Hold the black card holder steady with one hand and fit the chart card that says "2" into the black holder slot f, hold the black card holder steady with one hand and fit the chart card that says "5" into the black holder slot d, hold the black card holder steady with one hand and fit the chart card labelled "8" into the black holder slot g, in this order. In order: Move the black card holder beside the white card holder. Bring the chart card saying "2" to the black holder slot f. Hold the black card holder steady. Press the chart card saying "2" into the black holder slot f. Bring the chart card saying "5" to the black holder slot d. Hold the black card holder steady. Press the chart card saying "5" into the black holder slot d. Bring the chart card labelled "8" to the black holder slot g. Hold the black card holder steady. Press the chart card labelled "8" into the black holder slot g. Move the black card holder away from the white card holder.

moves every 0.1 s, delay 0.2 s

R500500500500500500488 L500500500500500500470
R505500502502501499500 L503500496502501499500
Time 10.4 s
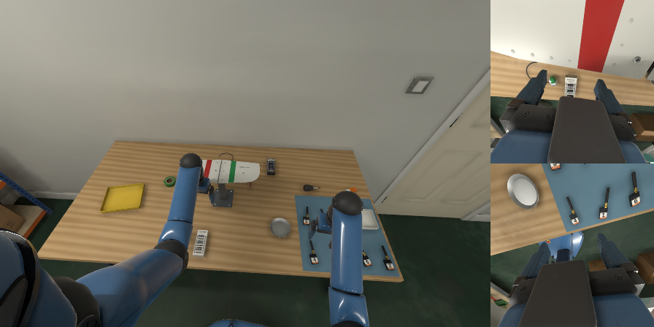C548 R570687328500600500599500483094e557652253 L451697376500600500599500483094e448643296

R514502507504503498500 L507501490504503498500
R529504514508506496500 L515503480509506496500
R547506522514510493500 L523504469515510493500
R557507526517512492500 L528504461518512491500
R559507526518513492500 L530504460519513491500
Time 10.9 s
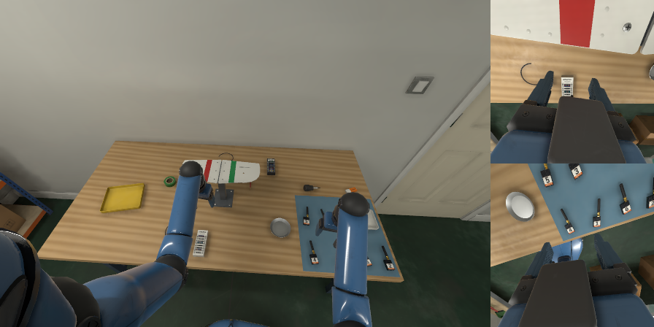C548 R582689334507599512597497474082e559652252 L457699367507599513597497474064e449650280

R560506527518513491500 L531504460519513491500
R560506528517513490500 L530504460518513490500
R559506528518513491500 L530504461518513490500
R560506528518513491500 L530503460519513490500
R560505527518513491500 L530502459519513490500
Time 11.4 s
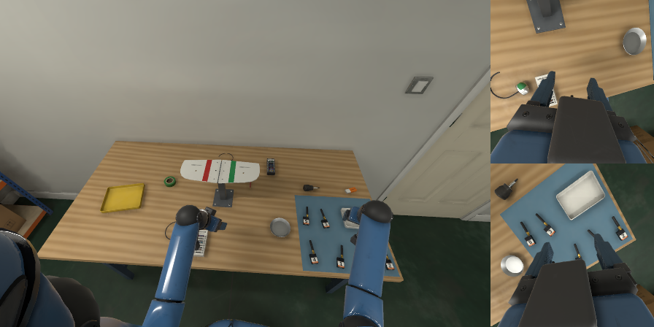C548 R615693350527588539587495450082e564651256 L473701346530586542586494450064e446654242

R560504526518513491500 L530502458519512490500
R548503520514511492500 L524502467515510492500
R529502512509507495500 L514501479509506495500
R513501506505503497500 L506501491505503497500
R504500503 L502501497
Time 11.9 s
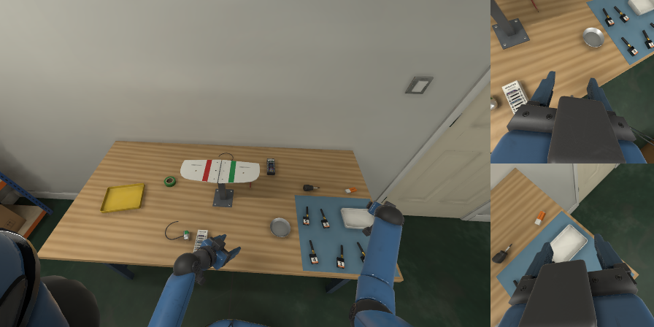C548 R641696362547571552574500433082e571648263 L486701327550566556574500433064e439648218

hold
hold
hold
R500502499 L500502500
R500509500e500509500 L500508500e500509501
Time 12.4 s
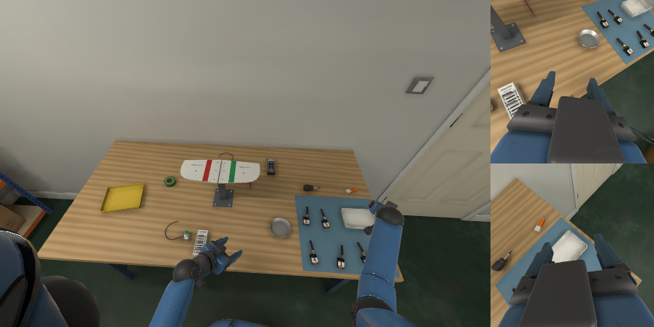C548 R643696362549569553574500432082e572648263 L487702326552564557574500432064e439647217

R500517500e500518500 L500517500e499518500
R500523500e500522500 L500523500e500522500
R500524500e500521500 L500525500e500521501
R500523500e500520500 L500523500e500521501
R500521500e500520500 L500521500e500520501
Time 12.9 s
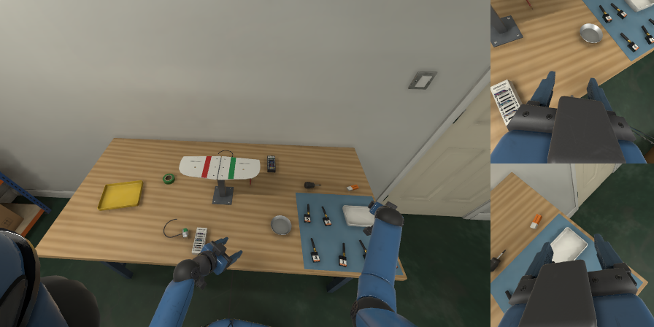C548 R643697362549569553574500432082e572648263 L487703326552564556574500432064e439647217

R500519500e500520500 L500519500e500520500
R500518500e500520500 L500518500e500520500
R500515500e500520500 L500515500e499520499
R500508500e500515499 L500508500e499514499
hold
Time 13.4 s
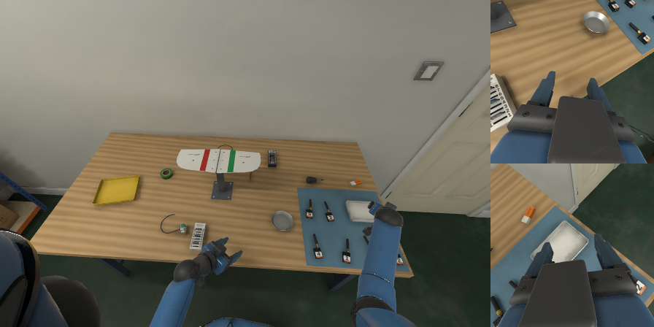C548 R643697362549569553574500432082e572648263 L487702326552564557574500432064e439647217

hold
hold
hold
hold
B501499504
B504497514
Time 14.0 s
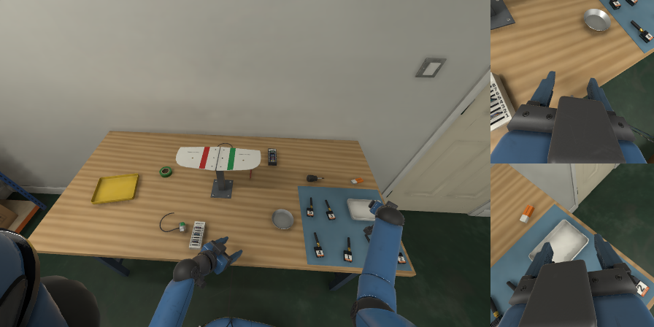C548 R643696362549569553574500432082e572648263 L487701326552564556574500432064e439647217

B507495527
B510493539
L500501501 B513491550
B516489559
B518488566
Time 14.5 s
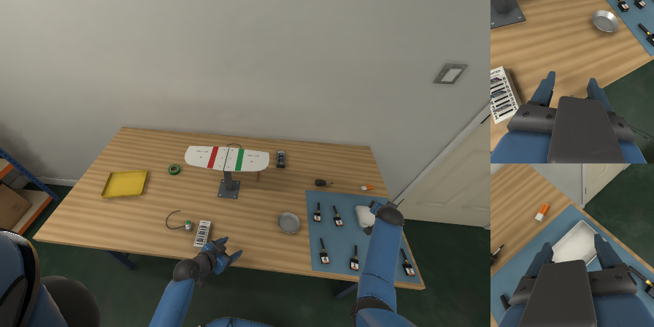C548 R643695362549569553574500432082e572648266 L487701327552564557574500432064e440647217

B519488571
B519488574
B520487576
B519487574
B518488569
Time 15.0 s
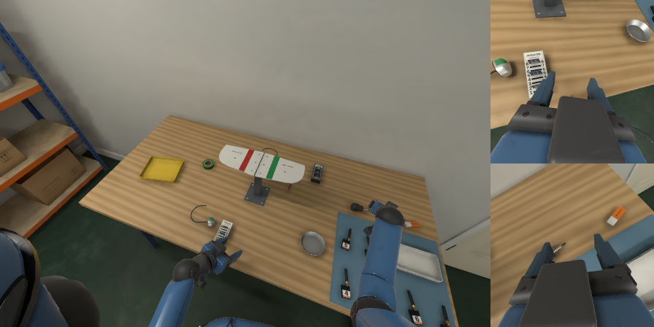C548 R643696362549569553574500432082e571648266 L487702326552564556574500432064e440647216

B517489563
B515490555
B511492545
B508494534
B505496521
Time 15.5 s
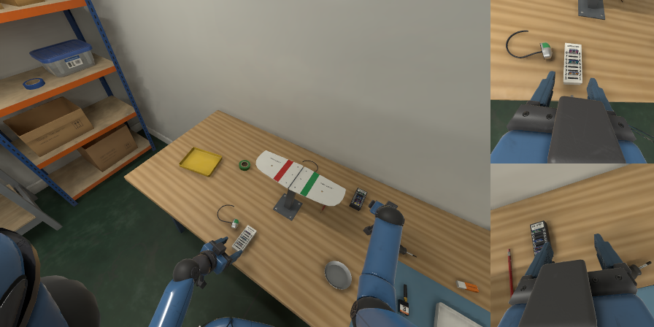C548 R643696362549570553574500432082e571648264 L487702326552564556574500432064e440647216

B502499508
hold
hold
hold
hold
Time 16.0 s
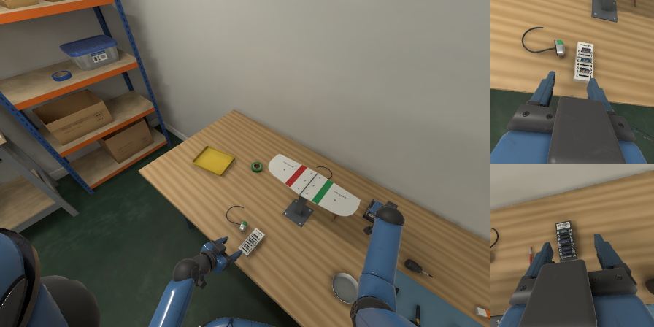C548 R643696362549569553574500432082e572648263 L487702326552564556574500432064e439647217

hold
R499509505
R498518511500499500500
R497525516500498500500
R498529518500498500500
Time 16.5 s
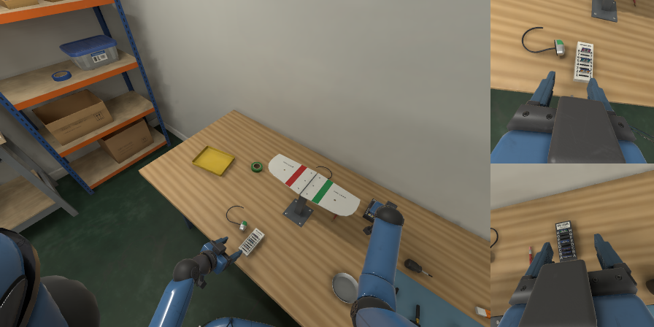C548 R642699363549570553574500433082e573647266 L487702326552564556574500432064e439647217

R503525517
R507518513500500500460
R507511508500500501460
R504505504500500501460
R502501501
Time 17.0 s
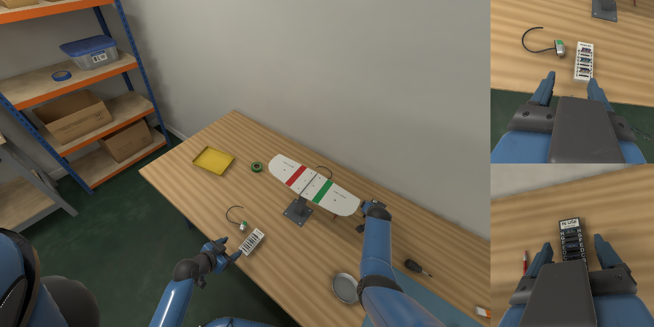C548 R644711372548570554575500434082e579640277 L487702326552564556574500432064e439647217

R500500500500500499460
R500500500500500500460
R500500500500500500460
R500500500500500500490
R499500500500500500490
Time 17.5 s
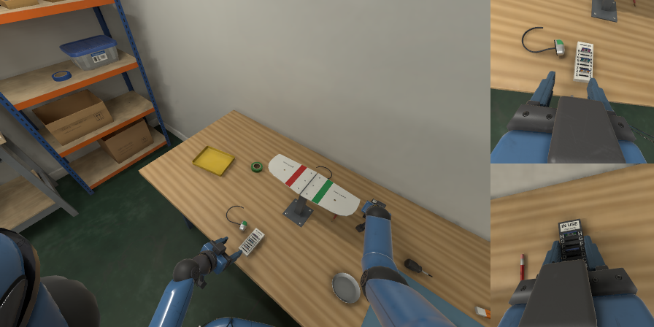C548 R645712373547570554575500434046e580639278 L487702326552564556574500432064e440647217

R500500499500500500490
R500500499
hold
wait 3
R500495500
R500489500
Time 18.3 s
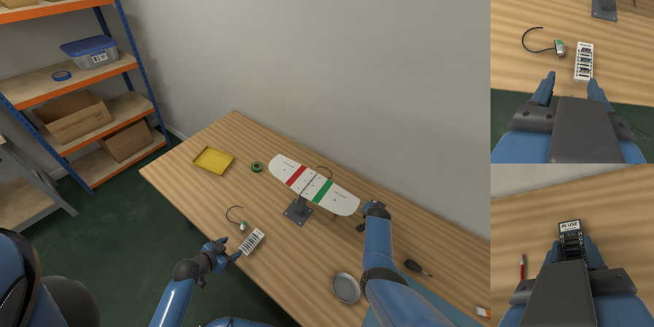C548 R645712372548569554575500434045e579639278 L487702326552564556574500432064e439647217

R500480501
R499474498
R491477488
R482484476
R475488467
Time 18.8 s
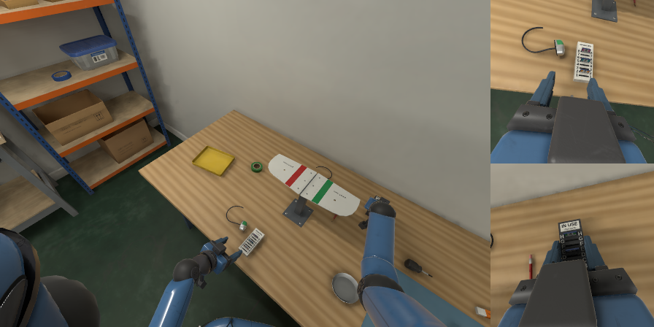C548 R643702370547570554575500434045e576643271 L487702326552564556574500432064e439647217

R471487462
R469487460
R468488460
R467489461
R466490461
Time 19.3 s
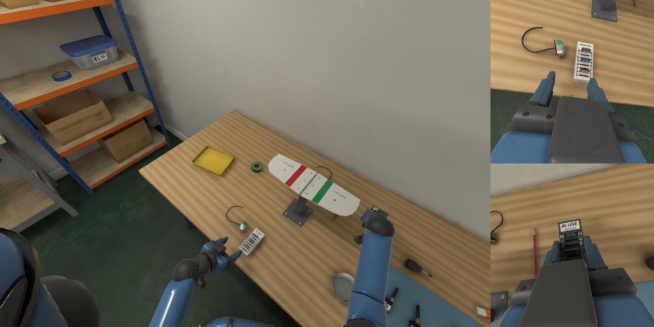C548 R627695350547570554575500434045e561653248 L487702326552564556574500432064e439647217

R465492462
R463493464
R461494466
R459496467
R457498470
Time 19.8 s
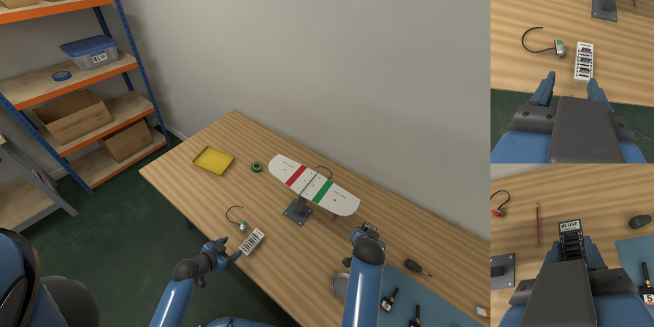C548 R607691330548570554575500434045e550654224 L487702326552564556574500432064e439647217

R455500474
R453502478
R451504481
R449506487
R448508492
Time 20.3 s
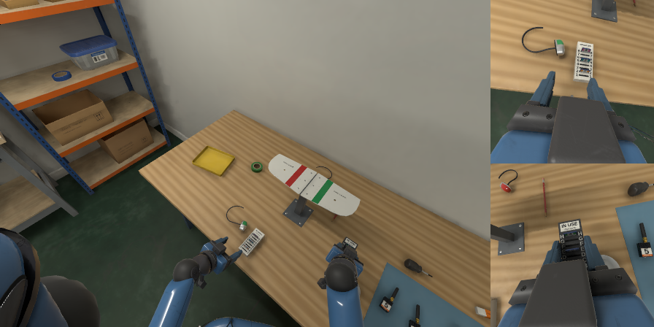C548 R582691316548569554575500434045e553650204 L487702326552564556574500432064e440647217

R448510496
R448512501
R448514506
R449515509
R450515512
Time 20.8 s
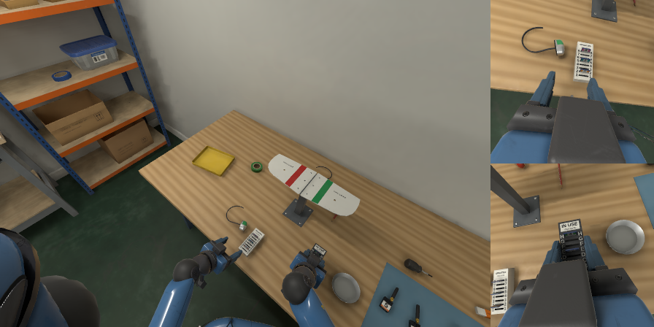C548 R554696314548569554575500434045e565651213 L487702326552564556574500432064e439647217

R452515515
R459514515
R469513512
R483517507500499501500
R495521502
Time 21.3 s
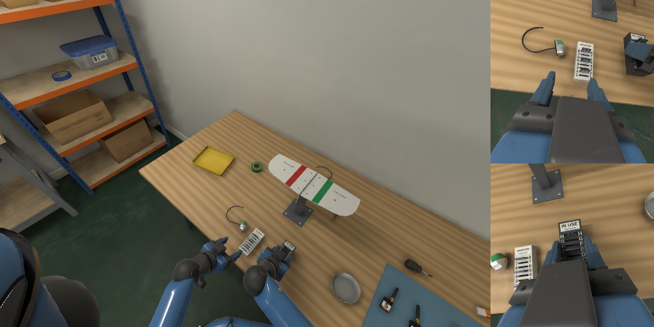C548 R532704321548569554575500434045e557654230 L487702326552564556574500432064e440647217

R500518500
R500513500500500500519
R500507500
hold
R500501499
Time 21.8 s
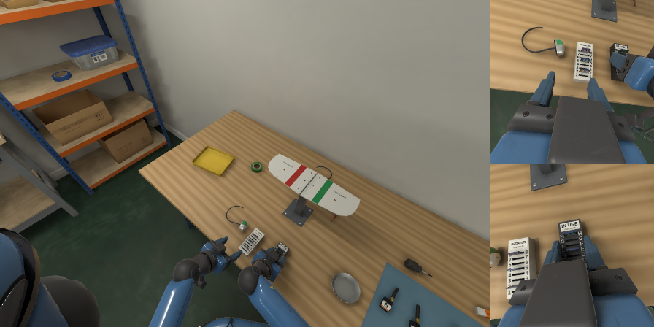C548 R530712322548569554575500434045e555655233 L487702326552564556574500432064e439647217

hold
hold
hold
hold
R496495496
R492488492
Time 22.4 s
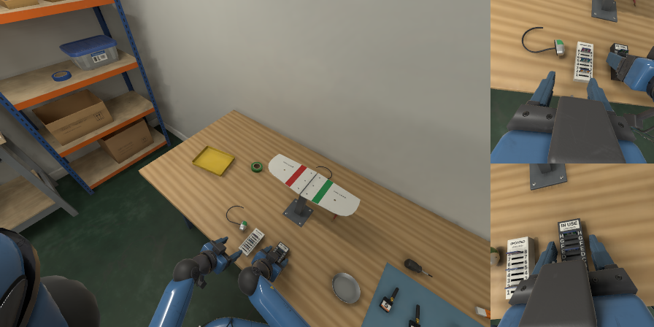C548 R530712322547569554575500434064e555655232 L487702326552564556574500432064e439647217

R489479487
R486474484499498500460
R486481492495492500460 L501500499
R487491502490484499460 L503501498
R486496508486478499500 L504503497
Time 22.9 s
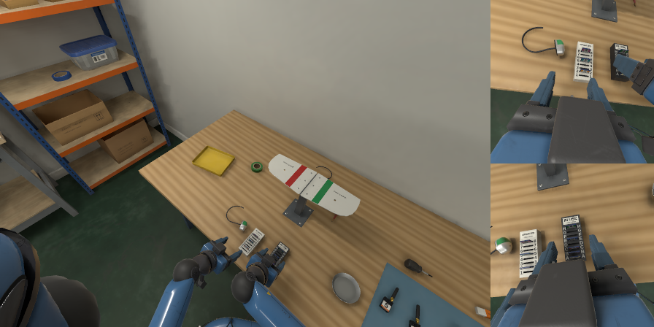C548 R524703316544571555579498439064e557654231 L487702326552564556574500432064e439647217

R483498510484474499460 L504503497500499500500
R482499510484472499468 L504503497
R482499509484472499500 L504503497
R482500509484472499500 L504503496
R483501509484472499500 L504503496
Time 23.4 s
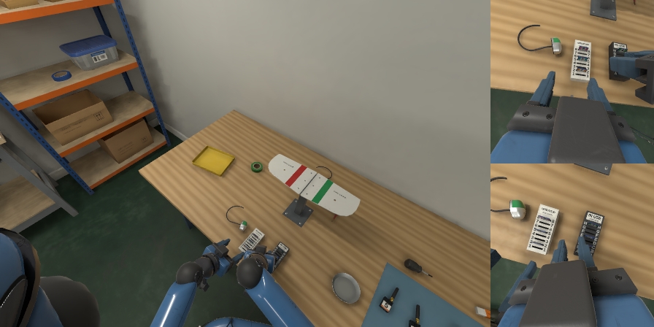C548 R515702321521586547598485485024e555655233 L489703325551564557574500433064e437647217

R483501508483472499500 L504503497500499500500
R483502507483472499500 L504503497
R484502508483472499500 L504503497
R485502507483472498500 L504503497
R485502507484472498500 L504503497
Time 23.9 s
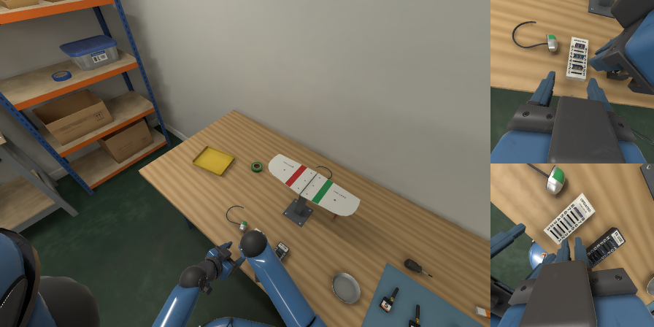C548 R506703325503597524590487541013e547654244 L492705323551564557575500434064e434647217

R486502507485474499500 L504502497
R490501505489481500500 L503502497
R495500502493489500500 L502501498500499500500
R498500500
hold
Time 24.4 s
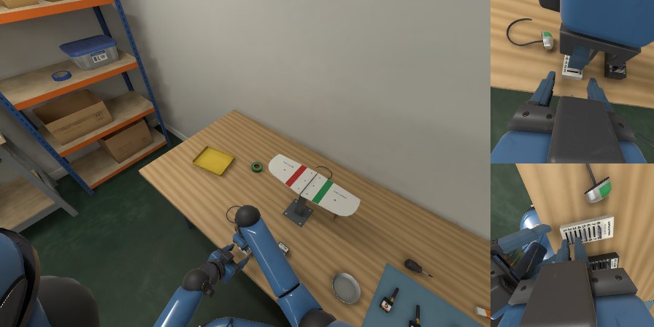C548 R500704328500600500566500575013e540650258 L493706321551564558575500434064e432647217

hold
hold
R500504500 L503506505
R500509500 L507512509
R500511500 L510513511500501500500
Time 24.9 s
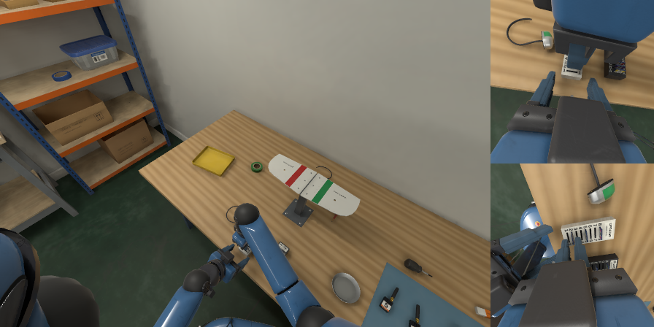C548 R499704328500600500566500575013e539650259 L494707322550564558575500434064e432647219

R500510501 L509512511500501500460
R501508500 L507508508500500500460
R500505500 L504504504500500500460
L501502501500500500460
L500501500500500500490
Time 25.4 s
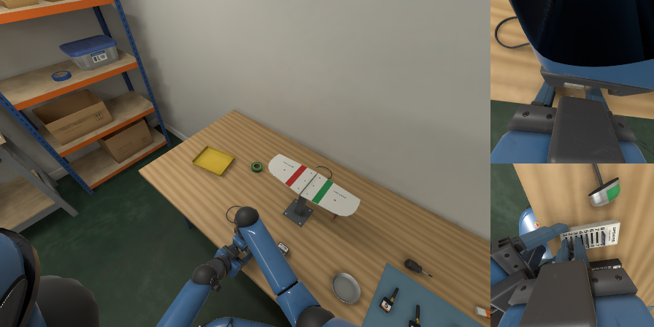C548 R499709328500600500566500575013e539650259 L498713327551564557575500434046e434650225

R500500500500500500487 L500501500500500500490
L500501500499500500490
hold
hold
hold
hold
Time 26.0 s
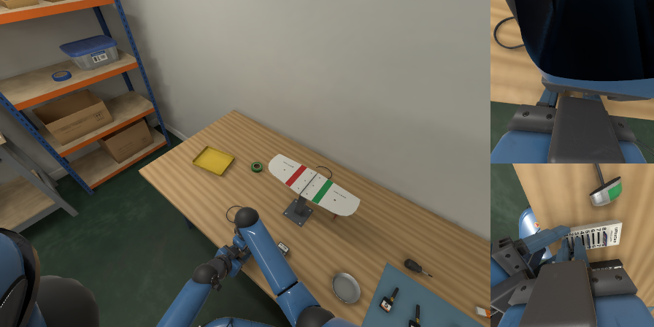C548 R500709329500600500566500575002e539650259 L498713327551564557575500434045e434650226

hold
hold
R500494500
R500487499
R499481500
R499479500 L500501500500500500518
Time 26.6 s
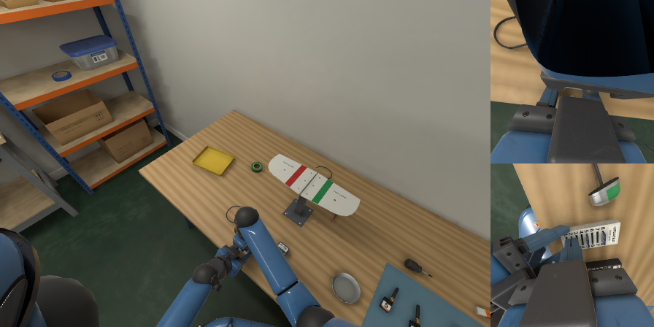C548 R500707328500600500566500575001e539650259 L498713327551564557575500434045e434650225

R500483500
R500489500
R500495500
R500498501
R500499500
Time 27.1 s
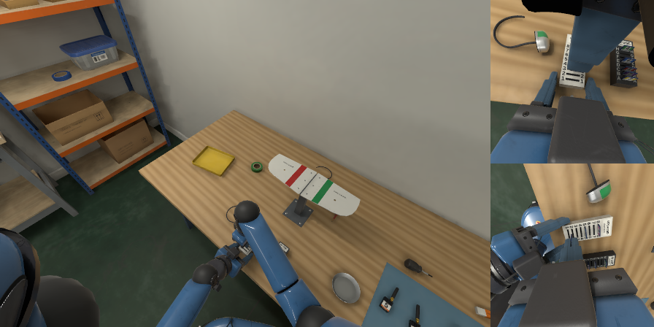C548 R499699328500600500566500575001e539650259 L498713327551564557575500434063e434650226

hold
hold
hold
R500499500 L497496497
R501498500 L494492493
R507498499 L494486486
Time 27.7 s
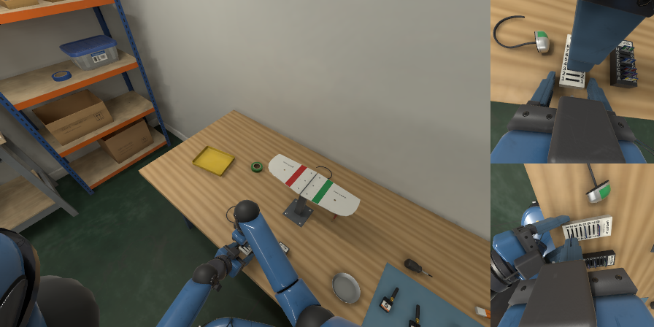C548 R499699328500600500566500575001e539650259 L498713326551564557575500434063e434650225

R515498496 L497481480
R528496492 L511481475
R540494490 L526484473500500501500
R547498489 L536492475
R549503489 L541501479
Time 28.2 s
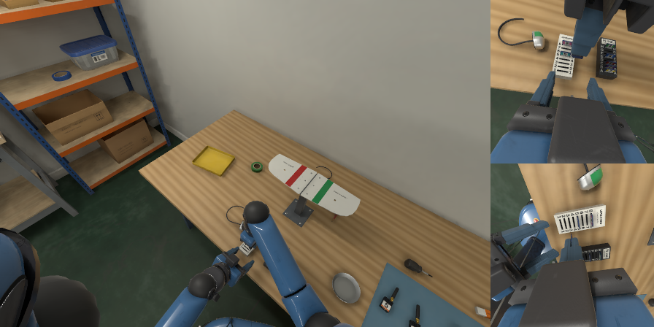C548 R511697326500600500566500575001e544652254 L501704315550565557575500434063e423646222

R541505491 L535507483500500499500
R529505494 L525508486
R515503496 L512506491
hold
R500500500 L499500499
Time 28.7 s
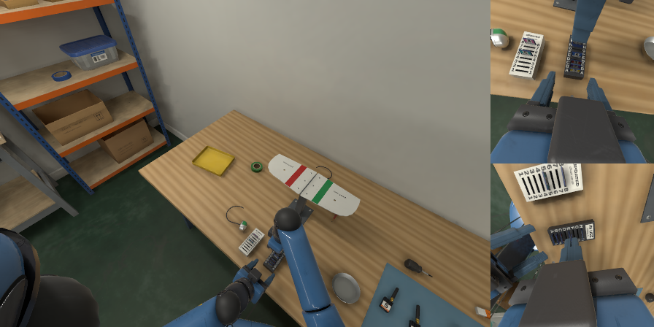C548 R529699321499600500566501575001e550654245 L517706307551564558575500434063e418649236

R500500500500500499500
R500500500
L501501501
R500504501 L504505505500499500500
R500507501 L508511510
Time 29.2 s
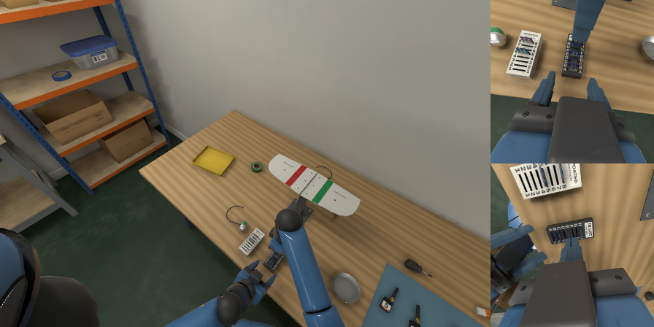C548 R530699321500600500566500575001e550654245 L517706307551564557575500434063e419649236

R500509501 L511513512
R500510500 L511513512500500500460
R500508500 L507509509500500500460
R500506500 L504505504500500500460
L501502501500500500460
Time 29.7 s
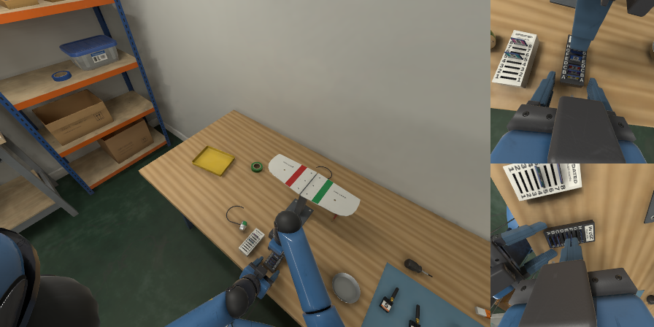C548 R530703321500600500566500575001e550654245 L521713312550564558576500434060e426651239

L500500500500500500460
L500500500499500500490
L500500500500500500490
L500501500500500500490
hold
